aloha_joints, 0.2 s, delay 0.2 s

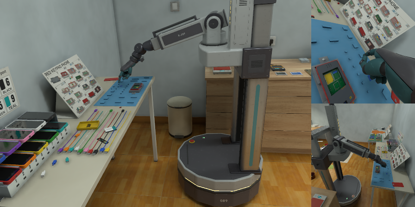R joints 10 72 32 31 -43 -52, 627 -26 843, 2 1 -100, 91 40 2, 0, tips 33 78 94, 29 110 116, 5 29 74, -8 26 68, -19 29 64. Torso joints 701. Base. Camera 240 1650 1405, 11 -91 -40, -99 -9 -7
[0.180, 1.250, 0.032, 0.536, -0.744, -0.901, 0.00, 0.033, 0.078, 0.094, 0.029, 0.110, 0.116, 0.005, 0.029, 0.074, -0.008, 0.026, 0.068, -0.019, 0.029, 0.064, 0.701, 0.000, 0.000, 0.000]

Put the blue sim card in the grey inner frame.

[0.165, 1.231, 0.007, 0.032, -0.549, -0.062, 0.00, 0.033, 0.079, 0.094, 0.029, 0.109, 0.116, 0.005, 0.029, 0.074, -0.008, 0.026, 0.068, -0.018, 0.029, 0.064, 0.701, 0.000, 0.000, 0.000]
